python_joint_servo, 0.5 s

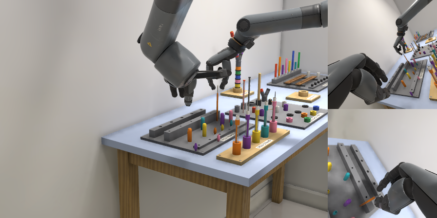R joints 14 37 -18 74 52 -44 -21, 596 -357 131, 0 0 -100, 92 39 1, 4, tips 17 32 124, 25 61 125, 6 44 75, -13 40 66. L joints 49 63 -85 93 -160 -19 -129, 487 87 207, 17 -48 -86, -50 71 -50, 14, tips 17 -32 124, 25 -62 124, 6 -62 125, -14 -63 121. Torso joints 888. Camera -12 1062 491, 48 -83 -28, -87 -50 -1
right.servo_j([0.241, 0.639, -0.311, 1.300, 0.911, -0.775, -0.361])
right.gripper.move(0.004)
right.move_thumb(0.017, 0.032, 0.124)
right.move_index(0.025, 0.061, 0.125)
right.move_middle(0.006, 0.044, 0.075)
right.move_ring(-0.013, 0.040, 0.066)
left.servo_j([0.850, 1.105, -1.489, 1.620, -2.786, -0.336, -2.251])
left.gripper.move(0.014)
left.move_thumb(0.017, -0.032, 0.124)
left.move_index(0.025, -0.062, 0.124)
left.move_middle(0.006, -0.062, 0.125)
left.move_ring(-0.014, -0.063, 0.121)
torso.move(0.888)

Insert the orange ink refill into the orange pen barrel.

right.servo_j([0.238, 0.637, -0.310, 1.303, 0.900, -0.773, -0.347])
right.gripper.move(0.000)
right.move_thumb(0.017, 0.039, 0.124)
right.move_index(0.024, 0.051, 0.125)
left.move_thumb(0.017, -0.031, 0.123)
left.move_index(0.025, -0.062, 0.125)
left.move_middle(0.006, -0.063, 0.125)
left.move_ring(-0.014, -0.062, 0.121)
